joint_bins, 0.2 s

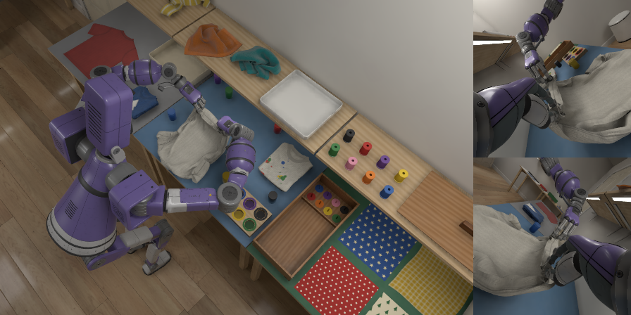R joints 111 44 -82 84 119 -51 -66, 591 -87 857, 21 21 -96, 2 98 22, 0, tips 19 44 122, 27 58 126, 3 57 126, -13 50 121. L joints 110 46 -80 85 118 -52 -67, 589 96 857, 21 -21 -96, -2 98 -22, 0, tips 18 -46 121, 25 -58 126, 4 -54 124, -13 -51 122. Torso joints 321. Base. Camera -35 -779 2353, 33 33 -88, 71 -70 1

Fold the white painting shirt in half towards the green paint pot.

117 116 134 104 129 130 105 0 128 128 128 128 128 128 128 128 128 128 128 128 117 116 133 104 128 130 105 0 128 128 128 128 128 128 128 128 128 128 128 128 128 128 128 128
